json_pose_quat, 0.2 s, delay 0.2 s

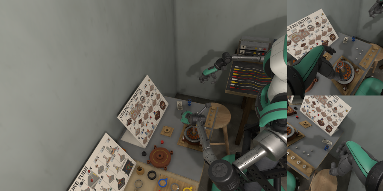R 398 -321 187, -3 17 -99, 98 17 0, 24, tips 16 20 107, 16 74 108, 6 44 74, -10 40 66, -22 39 60. L 416 24 182, -18 -32 -93, -89 46 1, 87, tips 15 3 124, 23 -98 126, 6 -100 126, -10 -40 66, -21 -39 59. Base. Camera 238 836 1235, 37 -62 -70, -91 -39 -13
{"right": {"position": [0.398, -0.321, 0.187], "rotation": [0.067, -0.640, -0.763, -0.054], "gripper": 0.024, "thumb": [0.016, 0.020, 0.107], "index": [0.016, 0.074, 0.108], "middle": [0.006, 0.044, 0.074], "ring": [-0.010, 0.040, 0.066], "little": [-0.022, 0.039, 0.060]}, "left": {"position": [0.416, 0.024, 0.182], "rotation": [0.162, 0.512, -0.839, 0.090], "gripper": 0.087, "thumb": [0.015, 0.003, 0.124], "index": [0.023, -0.098, 0.126], "middle": [0.006, -0.100, 0.126], "ring": [-0.010, -0.040, 0.066], "little": [-0.021, -0.039, 0.059]}, "base": [0.000, 0.000, 0.000]}

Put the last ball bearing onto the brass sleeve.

{"right": {"little": [-0.021, 0.039, 0.059]}, "left": {"position": [0.414, 0.021, 0.181], "rotation": [0.125, 0.620, -0.772, 0.062], "gripper": 0.049, "thumb": [0.015, -0.019, 0.124], "index": [0.023, -0.081, 0.126], "middle": [0.006, -0.080, 0.125]}}
